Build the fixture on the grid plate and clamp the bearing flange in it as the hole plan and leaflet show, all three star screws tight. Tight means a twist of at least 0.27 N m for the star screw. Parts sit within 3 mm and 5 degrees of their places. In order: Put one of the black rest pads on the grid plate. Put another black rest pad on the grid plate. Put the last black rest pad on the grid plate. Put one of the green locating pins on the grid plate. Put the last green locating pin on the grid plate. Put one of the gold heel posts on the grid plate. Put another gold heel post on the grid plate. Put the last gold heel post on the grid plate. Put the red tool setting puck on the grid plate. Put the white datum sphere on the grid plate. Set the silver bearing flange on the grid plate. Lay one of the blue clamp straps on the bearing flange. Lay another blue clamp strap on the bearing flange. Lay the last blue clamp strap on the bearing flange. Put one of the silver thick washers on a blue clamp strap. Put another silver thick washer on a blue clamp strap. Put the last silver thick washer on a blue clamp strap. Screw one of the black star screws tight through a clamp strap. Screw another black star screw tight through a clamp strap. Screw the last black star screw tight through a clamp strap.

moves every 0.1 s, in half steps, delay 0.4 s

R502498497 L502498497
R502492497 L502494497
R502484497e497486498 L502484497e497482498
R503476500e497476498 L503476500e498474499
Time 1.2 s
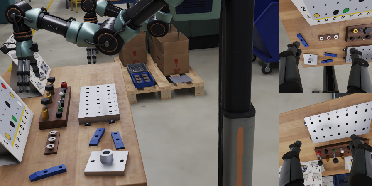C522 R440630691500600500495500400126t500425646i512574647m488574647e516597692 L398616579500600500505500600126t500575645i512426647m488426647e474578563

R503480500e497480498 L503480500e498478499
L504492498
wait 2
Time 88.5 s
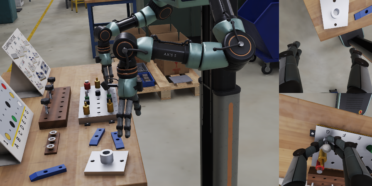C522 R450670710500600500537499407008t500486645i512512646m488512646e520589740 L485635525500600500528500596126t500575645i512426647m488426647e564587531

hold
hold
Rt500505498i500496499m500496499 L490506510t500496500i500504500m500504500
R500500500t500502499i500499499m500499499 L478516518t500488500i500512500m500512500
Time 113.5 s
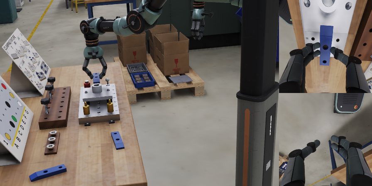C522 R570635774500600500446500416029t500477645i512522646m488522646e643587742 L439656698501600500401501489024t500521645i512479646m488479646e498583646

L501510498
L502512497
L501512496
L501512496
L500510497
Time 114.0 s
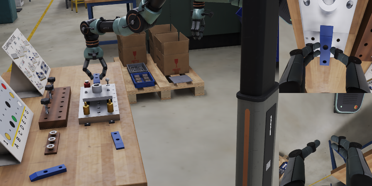C522 R570635774500600500446500416029t500477645i512522646m488522646e643587742 L439658698501600500401501489024t500521645i512479646m488479646e497582647

L502506497
hold
L502498497
hold
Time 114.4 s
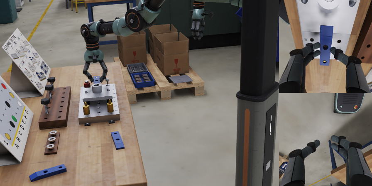C522 R570635774500600500446500416029t500477645i512522646m488522646e643587742 L439661698501600500401501489024t500521645i512479646m488479646e496581647

L502500497t500483494i500514495m500514495
Lt500494499i500505499m500505499
Lt500501500i500499500m500499500
Lt500502500i500498500m500498500
Lt500503499i500497500m500497500
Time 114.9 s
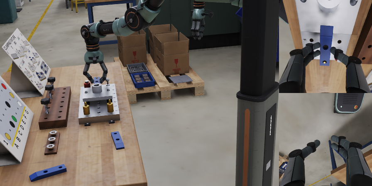C522 R570635774500600500446500416029t500477645i512522646m488522646e642587742 L439662698501600500401501489024t500521645i512480646m488480646e496581647

Lt500503500i500496500m500496500
L500494497t500507500i500493500m500493500
L502474494
L507456485
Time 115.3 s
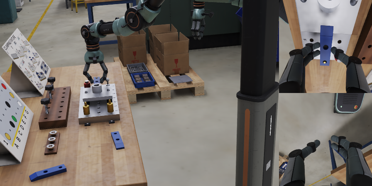C522 R570635774500600500446500416029t500477645i512522646m488522646e642587742 L439662698501600500401501489029t500524645i512478646m488478646e496581648

L518458461500498500500i500498500m500498500
L527466437
L535474418500496500500i500499500
L542482403
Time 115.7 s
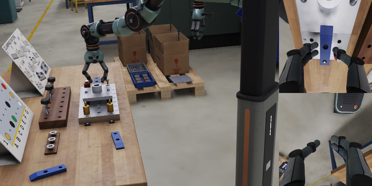C522 R570635774500600499446499416029t500477645i512522646m488522646e642587742 L439659698501600500401501489041t500530645i512472646m488472646e498584646

L548492392498496499500
L550498386498496499500
L548504389
L545506395500496500500
